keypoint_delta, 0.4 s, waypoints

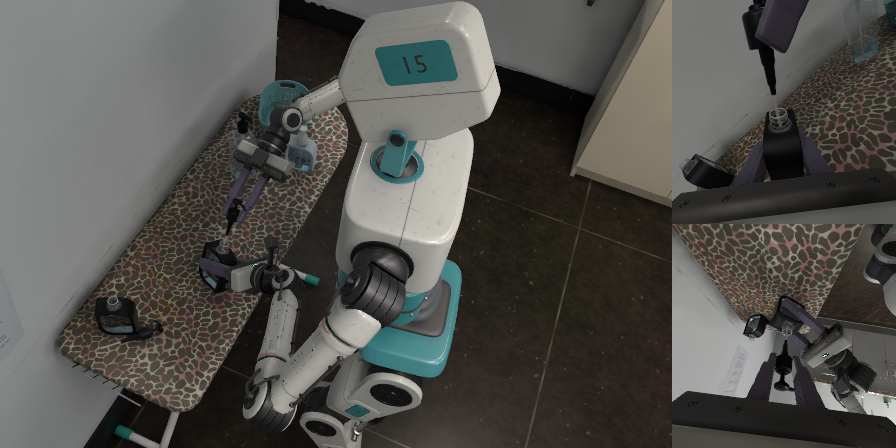R -111 1283 1031, -42 50 -76, 89 5 -45, 29. L -159 1419 989, -71 46 53, 70 39 60, 45. Base. Camera 2207, 8 78 62, 100 -10 0

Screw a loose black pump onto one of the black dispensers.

R491538486526501488475498514 L500500500494496494507505505 B500500500
